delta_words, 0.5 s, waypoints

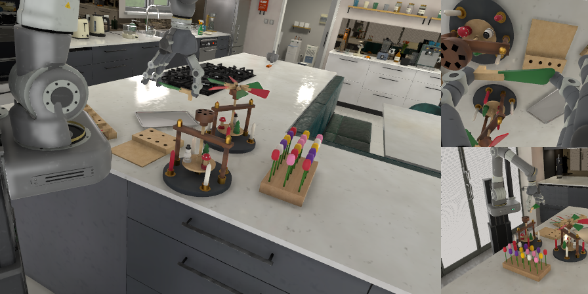R -107 269 993, -1 100 1, -91 -1 42, 113, tips 0 -71 176, 30 100 175, 0 65 178, -30 98 175. Base. Camera 569, 6 43 90, 99 -14 0

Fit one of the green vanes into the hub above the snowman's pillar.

R right 38 down 11 near 23 cw 3 close 15t500518501i500500500m500474499r500501499 B500500500
